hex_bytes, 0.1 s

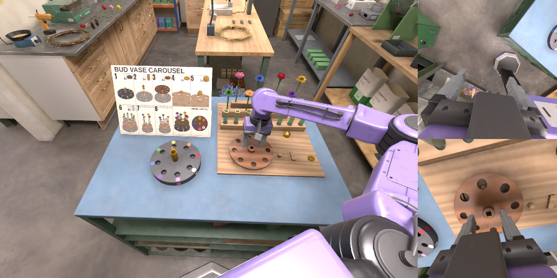R 175 564 458, 0 100 0, 100 0 -5, 56. L -543 194 49, 0 100 0, 92 0 38, 94. Base. Head -23 50. Camera 637, 0 76 65, 100 0 0

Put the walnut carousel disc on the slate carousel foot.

7F480983580080080066F800800800800800800000800800800800800
